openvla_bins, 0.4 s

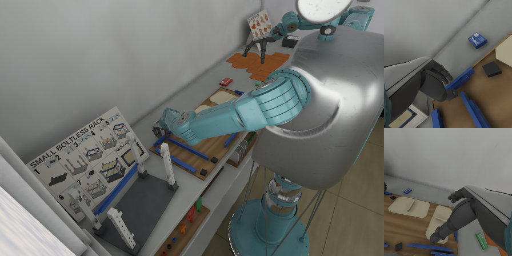R 317 -361 1125, -27 86 44, -61 -50 61, 96, tips 15 -12 123, 21 106 124, 4 106 125. L -159 45 1187, 6 75 65, 80 36 -49, 29, tips 15 -25 124, 21 -69 126, 4 -69 126. Base. Camera 835, -6 -76 -65

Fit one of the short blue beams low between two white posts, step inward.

128 128 128 128 128 128 255 128 128 128 128 128 128 128 128 128 128 133 132 128 128 128 77 128 128 128 128 128 128 128 128 128 128 128 128
